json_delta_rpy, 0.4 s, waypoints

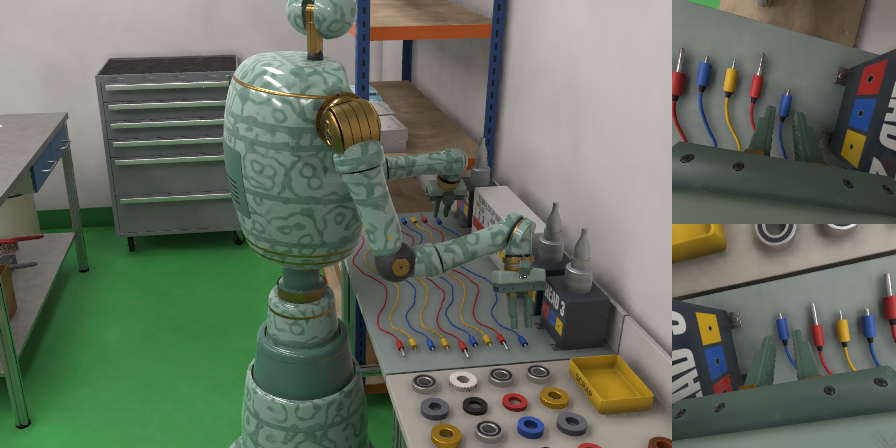R 399 -405 46, -8 -38 -92, -99 17 2, 22. L 531 260 42, 6 38 -92, 98 -19 -2, 22. Base. Camera -472 -1634 908, 30 87 -39, 94 -33 0

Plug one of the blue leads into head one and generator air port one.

{"right": {"position": {"x": -1.2, "y": -11.3, "z": -34.7}, "rotation": {"roll": 0.1, "pitch": -0.4, "yaw": -1.4}}, "left": {"position": {"x": 2.6, "y": 10.5, "z": -31.2}, "rotation": {"roll": -0.7, "pitch": -0.2, "yaw": -1.0}}}
